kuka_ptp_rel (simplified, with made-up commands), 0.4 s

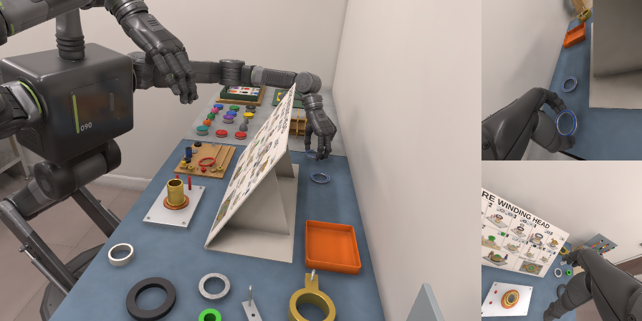R joints 139 31 -83 106 95 -98 76, 431 -73 327, 0 0 -100, 100 0 0, 96, tips 15 -12 123, 21 106 124, 4 106 125, -13 107 122, -28 104 102. L joints 87 58 -73 68 100 -61 -31, 622 385 33, 1 -1 -100, -80 60 -1, 50, tips 15 -9 125, 23 -74 125, 6 -74 126, -10 -42 56, -22 -41 52. Torso joints 190. Base. Camera 857 -558 533, -41 77 -50, 87 49 3

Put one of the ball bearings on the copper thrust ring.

L: PTP_REL {A1 1.14, A2 6.41, A3 2.29, A4 8.03, A5 2.30, A6 -4.85, A7 -0.66}
L: GRIP(35.1)
L: SET_ring({ring_x 0.3, ring_y -1.7, ring_z -0.4})
L: SET_little({little_x -0.4, little_y -0.9, little_z -0.9})
